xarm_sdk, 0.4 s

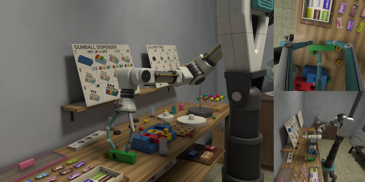R 374 258 863, -8 25 -97, 97 -19 -13, 55, tips 0 -34 200, 29 17 199, -29 17 199. Base. Camera -308 808 1235, 72 -68 -16, -69 -72 -4
arm.set_servo_cartesian([374.2, 258.3, 862.5, -172.2, -13.0, 77.4])
arm.set_gripper_position(266)
arm.move_thumb(0.0, -34.1, 199.9)
arm.move_index(29.1, 16.8, 199.2)
arm.move_middle(-29.4, 16.7, 199.0)
base.move(0.0, 0.0, 0.0)

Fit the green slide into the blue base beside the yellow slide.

arm.set_servo_cartesian([374.0, 257.4, 845.2, -172.5, -12.9, 77.3])
arm.set_gripper_position(268)
arm.move_thumb(0.0, -34.0, 199.9)
arm.move_index(29.3, 17.0, 199.3)
arm.move_middle(-29.8, 16.8, 199.1)
base.move(0.0, -0.1, 0.0)
